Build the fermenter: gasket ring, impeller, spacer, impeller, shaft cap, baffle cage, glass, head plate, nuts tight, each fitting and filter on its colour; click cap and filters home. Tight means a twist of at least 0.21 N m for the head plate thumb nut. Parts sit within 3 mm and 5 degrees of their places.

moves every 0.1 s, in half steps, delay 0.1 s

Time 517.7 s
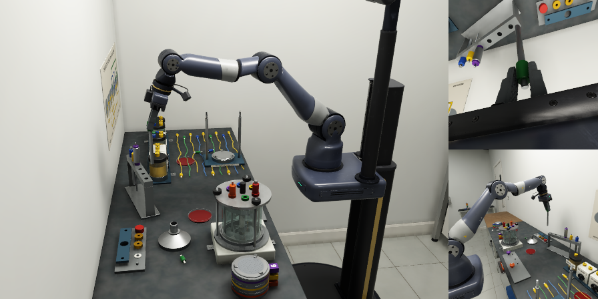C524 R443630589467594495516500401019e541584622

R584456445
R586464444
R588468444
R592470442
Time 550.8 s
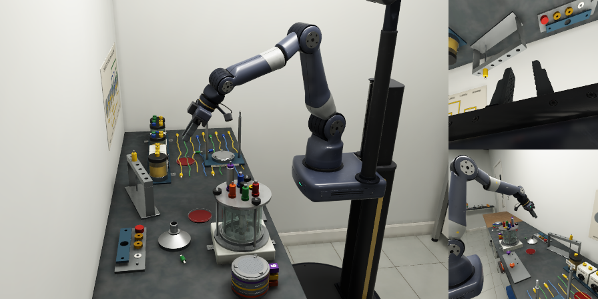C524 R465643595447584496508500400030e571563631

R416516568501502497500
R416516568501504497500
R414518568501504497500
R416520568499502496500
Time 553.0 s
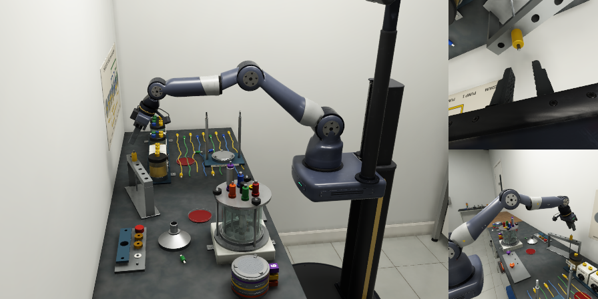C524 R414663635454589499503500400030e525599641

R501534502499502503500
R501544502
R503546501
R503546501
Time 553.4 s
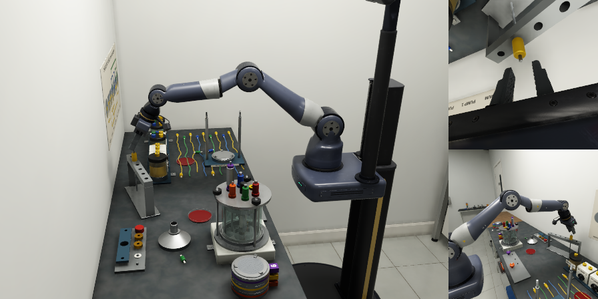C524 R414671635453588499503500400030e525600641

R503542501
R503536501
R503530501
R501518502
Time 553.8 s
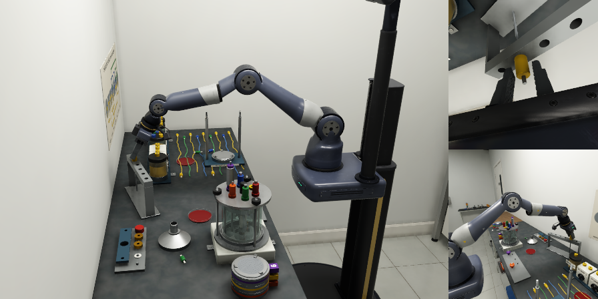C524 R414680635453588499503500400030e523602641

hold
hold
R502496499500500500492
hold
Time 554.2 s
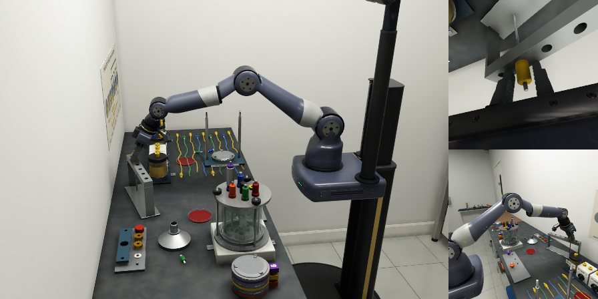C524 R414681636453588499503500400030e523603641

R503498501
R503500501500500500492
R503498501
hold
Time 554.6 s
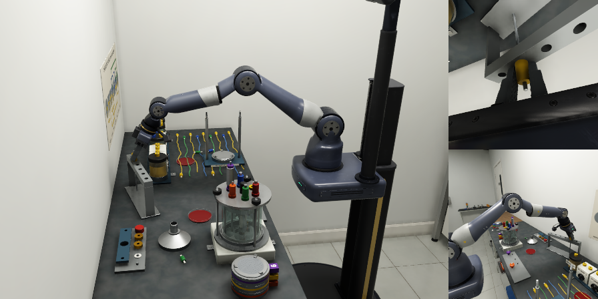C524 R414681635453588499503500400019e523603641

hold
R503498501500500500492
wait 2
R503480501
R503460501
R503442501
R500432500
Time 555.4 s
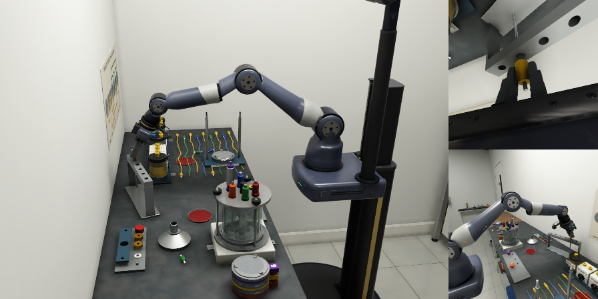C524 R414676635453588499503500400019e523602641

R503424501
R503424501
R503424501
R503428501
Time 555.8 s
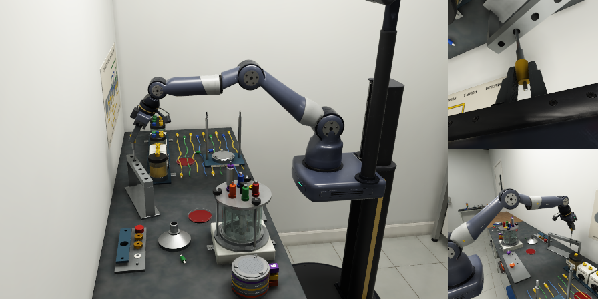C524 R414660635453588499503500400018e526598641

R503428501
R504426499
R516422490
R533422478500498500500
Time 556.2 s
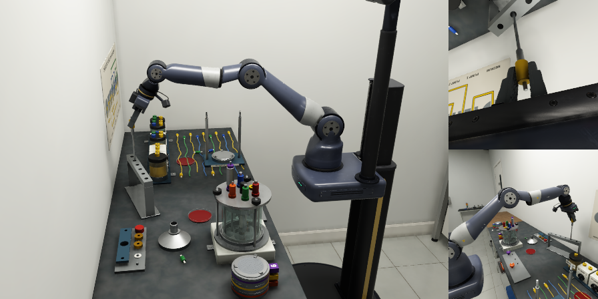C524 R414645635453588499503500400018e526597641

R557432463500496500500
R574444451500494500500
R583450441500494500500
R585458440500496500500
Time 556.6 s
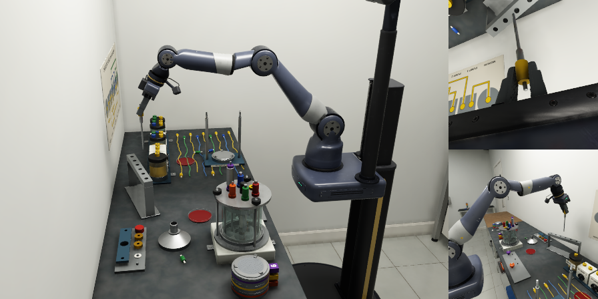C524 R426631626453588498506500400018e537585638

R585462440500496500500
R588464442500494500500
R587466440498494501500
R587468440499494498500
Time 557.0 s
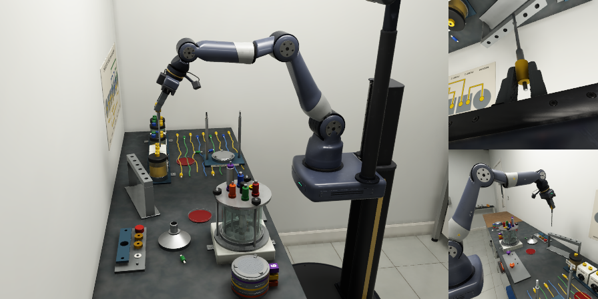C524 R445623612452588496509501400018e554571635

R589468439499494498500
R589470439500496500500
R589474439500496500500
R587476440500494500500
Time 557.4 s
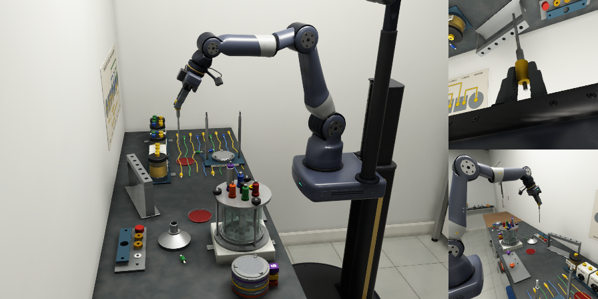C524 R463617599452588494513501401018e569564633

R587478440500494500500
R589480439499494498500
R590484437
R588486437500496500500
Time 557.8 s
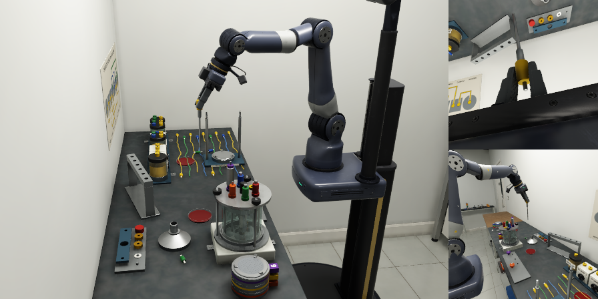C524 R482612585453588493517501401018e581560634

R589490439498494501500
R589494439497494499500
R588502437499494498500
R588508437500494500500
